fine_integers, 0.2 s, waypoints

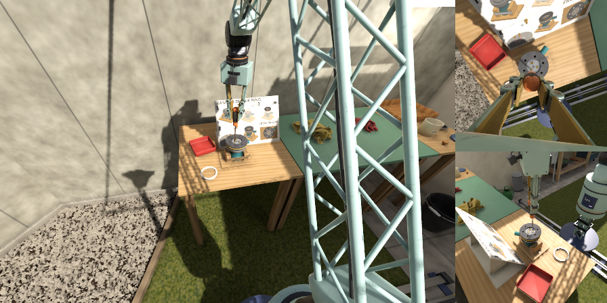R 828 9 317, 0 0 -100, -51 -86 0, 31. Base. Camera 62 194 778, 73 -14 -67, -19 -98 0
82833,925,31703,30292,-8275,-39,3138,0,0,0

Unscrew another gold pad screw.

82808,924,31681,28337,-13539,-52,2225,14,-20,-1
